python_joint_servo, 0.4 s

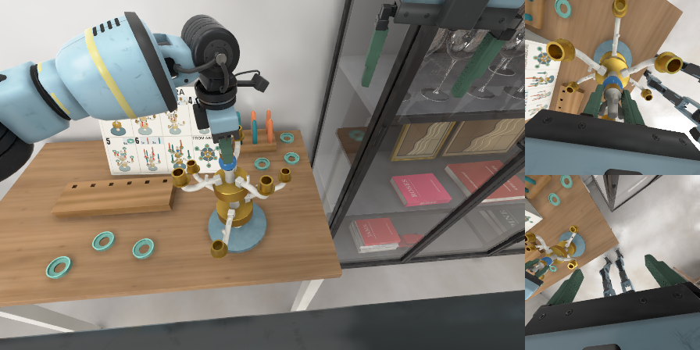R joints 139 46 -96 100 -64 104 -104, 430 -240 502, 0 -1 -100, -33 -94 1, 110. L joints 107 15 -86 82 -89 95 -11, 507 43 318, 0 1 -100, -98 -21 0, 33. Torso joints 485. Base. Camera 133 -6 664, 65 -5 -75, -8 -100 0
right.servo_j([2.422, 0.797, -1.671, 1.744, -1.113, 1.819, -1.824])
right.gripper.move(0.110)
left.servo_j([1.868, 0.265, -1.495, 1.432, -1.556, 1.665, -0.196])
left.gripper.move(0.033)
torso.move(0.485)
base.move(0.000, 0.000, 0.000)

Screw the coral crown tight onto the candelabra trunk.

right.servo_j([2.422, 0.798, -1.671, 1.745, -1.113, 1.819, -1.824])
left.servo_j([1.860, 0.266, -1.483, 1.433, -1.562, 1.668, -1.152])
left.gripper.move(0.000)
